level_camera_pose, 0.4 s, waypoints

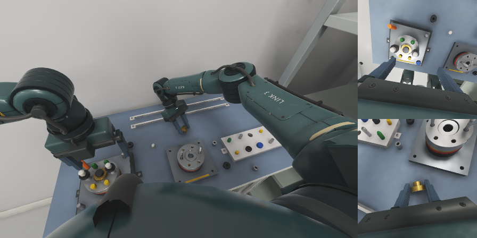R 23 504 397, 43 82 -38, -67 0 -74, 37. L -198 341 171, 0 100 0, 95 -1 31, 107. Base. Camera 531, 0 74 67, 100 0 0
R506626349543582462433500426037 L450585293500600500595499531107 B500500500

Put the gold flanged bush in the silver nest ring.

R506622350526591469437491423001
